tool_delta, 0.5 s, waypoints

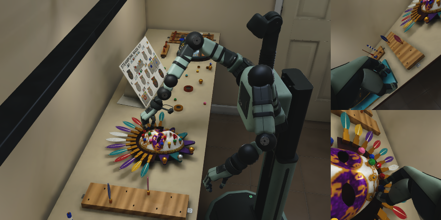R -104 1149 1420, 0 100 0, -92 0 -40, 10, tips 13 22 104, 13 53 105, 5 37 54, -8 36 48. L 172 1009 900, 0 100 -1, 100 0 -8, 27, tips 13 -20 104, 18 -58 105, 3 -59 105, -10 -59 102. Base. Camera 1249, -1 59 81, 100 1 0

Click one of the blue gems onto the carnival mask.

R500499487499500498507t500497500i499507500m500500506r500498505 L500500500500500500499t500500500i500500500m500500500r500500501 B500500500
